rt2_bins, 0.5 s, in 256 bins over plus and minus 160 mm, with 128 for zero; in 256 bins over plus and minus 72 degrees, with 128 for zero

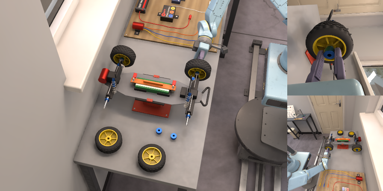R 485 198 140, 0 100 0, -17 0 99, 24. Base. Camera 463 1164 1301, 15 -53 -83, -97 -25 -2

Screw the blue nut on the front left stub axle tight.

0 134 128 127 127 188 128 205 128 128 128
